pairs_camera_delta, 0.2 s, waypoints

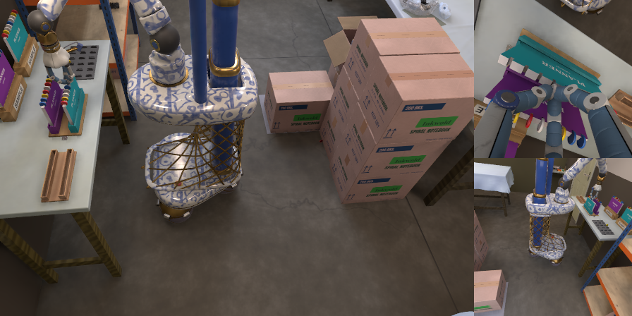R -653 -298 1393, -5 58 81, 13 81 -57, 0, tips 0 -8 145, 4 5 145, -6 5 144. Base. Camera 1915, 6 -59 -80

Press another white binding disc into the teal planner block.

position x=+0 y=+0 z=+1 rotation rx=+0.0 ry=-0.3 rz=-0.4 grip=+39 thumb thumb_x=+0 thumb_y=+29 thumb_z=-22 index index_x=-32 index_y=-22 index_z=-35 middle middle_x=+31 middle_y=-20 middle_z=-31 | base forward=+0 left=+0 turn_left=+0.0
